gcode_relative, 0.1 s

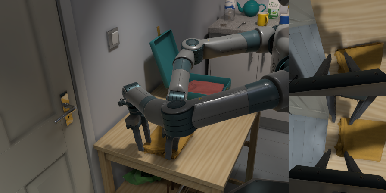R 517 241 40, 11 -6 -99, -26 -96 3, 55. L 645 207 40, -13 0 -99, -26 -97 3, 55. Base. Camera 311 1248 858, 26 -85 -47, -96 -25 -7

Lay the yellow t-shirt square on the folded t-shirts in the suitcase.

T1 G91 G1 X-0.2 Y-0.3 Z-3.9 A-0.7 B0.4 C0.0 S55.3
T2 G91 G1 X0.3 Y-0.5 Z-4.0 A-0.7 B0.1 C0.0 S54.8
